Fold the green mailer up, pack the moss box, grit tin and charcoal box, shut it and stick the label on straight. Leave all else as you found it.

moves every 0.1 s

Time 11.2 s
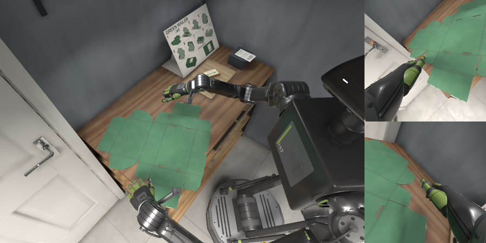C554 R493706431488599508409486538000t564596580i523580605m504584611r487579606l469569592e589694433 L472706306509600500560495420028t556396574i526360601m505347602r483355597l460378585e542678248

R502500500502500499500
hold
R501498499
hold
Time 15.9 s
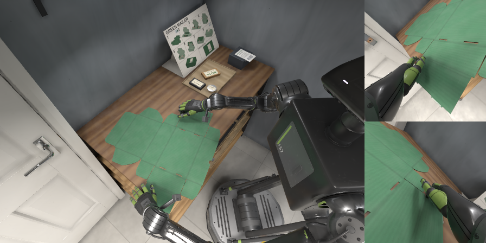C554 R513728422487599509409484538000t564596580i523580605m505587610r487579606l469569592e616700424 L471729308508600501562496422030t556396574i528356593m499346601r483355597l460377585e546686251

R524505492m499494501 L505501504i499501501
R524505493 L506501504i499501502m508502502
R524505493m500494502 L506502504i499501502m509500500
R524506492m500494502 L506502504
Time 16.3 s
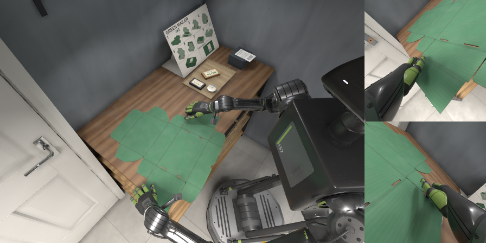C554 R522728419487599509409484538000t564596580i523580605m505585610r487579606l469569592e625698421 L472729308508600501563496422030t556396574i527355594m498346601r483355597l460377585e547686251

R524506492 L507501505i500502503m511501501
R524506493 L507501506m512501501
R524506493m500494502 L507502506m514502502
R520506495m500494501 L507502506i501502504m515502502
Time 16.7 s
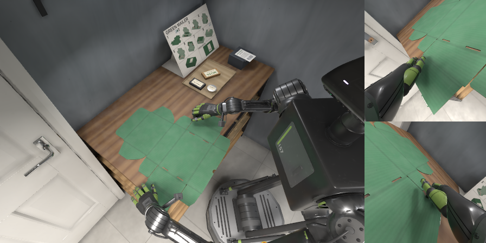C554 R531728416487599509409484538000t564596580i523580605m505585611r487579606l469569592e635696418 L473729309508600502564496423031t556396574i526355594m497346600r483355597l460377585e548687251

Li501503504m516502503
R505506500 Li501503505m517502503
Li501505506m518503503
Rm500494502 Li501505506m519503503
